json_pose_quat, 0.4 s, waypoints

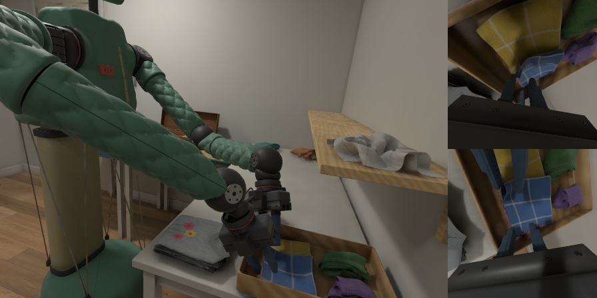R 904 -390 836, 47 19 -86, 88 -6 47, 29. L 904 -301 843, 23 -50 -84, 76 -44 48, 26. Base. Camera 931 -849 1213, -29 92 -25, 94 32 8
{"right": {"position": [0.904, -0.390, 0.836], "rotation": [0.102, 0.687, 0.677, 0.243], "gripper": 0.029}, "left": {"position": [0.904, -0.301, 0.843], "rotation": [0.287, 0.849, 0.443, -0.012], "gripper": 0.026}, "base": [0.000, 0.000, 0.000]}

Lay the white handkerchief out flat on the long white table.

{"right": {"position": [0.901, -0.391, 0.860], "rotation": [0.081, 0.707, 0.679, 0.180], "gripper": 0.038}, "left": {"position": [0.895, -0.275, 0.878], "rotation": [0.246, 0.850, 0.465, -0.024]}}
